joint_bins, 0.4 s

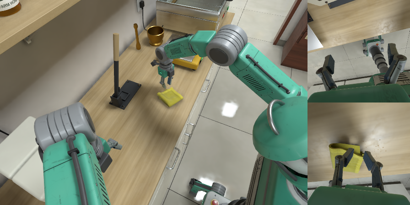R joints 124 1 -17 74 18 -56 -1, 598 -394 51, -6 3 -100, -35 -94 0, 27. L joints 153 16 39 83 -29 -84 35, 496 188 348, 0 0 -100, 0 -100 0, 116. Torso joints 240. Base. Camera 291 241 828, 32 -50 -80, -87 -48 -4

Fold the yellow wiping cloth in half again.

115 129 130 124 128 135 129 60 128 128 128 128 128 128 128 255 128 128 128 128
